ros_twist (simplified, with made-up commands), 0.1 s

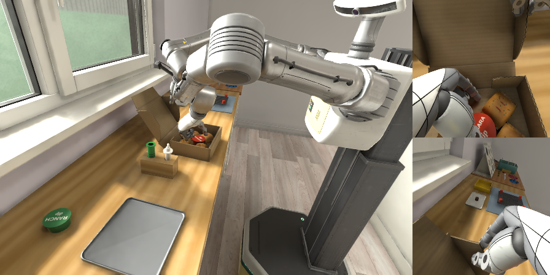R 713 -39 143, 34 -4 -94, -7 -100 2, 0, tips 17 44 134, 18 62 136, 7 48 68, -11 46 60. L 582 48 36, -27 -48 -83, -90 -17 39, 52, tips 11 -4 134, 16 -98 135, 6 -47 81, -11 -43 71. Base. Camera 400 825 468, 15 -86 -48, -98 -21 7

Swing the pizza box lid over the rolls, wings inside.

right_twist: {linear: {x: 0.000, y: 0.000, z: 0.000}, angular: {x: 0.00, y: 0.00, z: 0.00}}
right_gripper: {position: 0.007}
right_thumb: {thumb_x: -0.011, thumb_y: -0.050, thumb_z: 0.004}
right_index: {index_x: -0.012, index_y: 0.048, index_z: -0.002}
right_middle: {middle_x: 0.000, middle_y: -0.015, middle_z: 0.025}
right_ring: {ring_x: 0.000, ring_y: -0.007, ring_z: 0.039}
left_twist: {linear: {x: 0.000, y: 0.000, z: 0.000}, angular: {x: 0.00, y: 0.00, z: 0.00}}
left_gripper: {position: 0.057}
left_thumb: {thumb_x: 0.000, thumb_y: 0.000, thumb_z: 0.000}
left_index: {index_x: 0.000, index_y: 0.000, index_z: 0.000}
left_middle: {middle_x: 0.000, middle_y: 0.000, middle_z: 0.000}
left_ring: {ring_x: 0.000, ring_y: 0.000, ring_z: 0.000}
cmd_vel: {linear: {x: 0.000, y: 0.000}, angular: {z: 0.00}}
